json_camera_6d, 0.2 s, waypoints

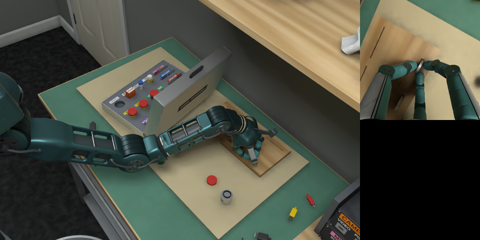R 239 120 1228, 34 71 62, -75 60 -27, 16, tips 0 -16 152, 14 8 152, -14 8 152. Base. Camera 1900, 1 -67 -75
{"arm": {"position": [0.239, 0.120, 1.228], "rotation": [0.567, 0.379, -0.732, -0.753, 0.599, -0.273], "gripper": 0.016, "thumb": [0.000, -0.016, 0.152], "index": [0.014, 0.008, 0.152], "middle": [-0.014, 0.008, 0.152]}, "base": [0.000, 0.000, 0.000]}

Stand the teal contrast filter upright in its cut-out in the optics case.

{"arm": {"position": [0.239, 0.122, 1.230], "rotation": [0.567, 0.379, -0.732, -0.752, 0.600, -0.272], "gripper": 0.015, "thumb": [0.000, -0.016, 0.153], "index": [0.015, 0.008, 0.152], "middle": [-0.014, 0.008, 0.152]}, "base": [0.000, 0.000, 0.000]}
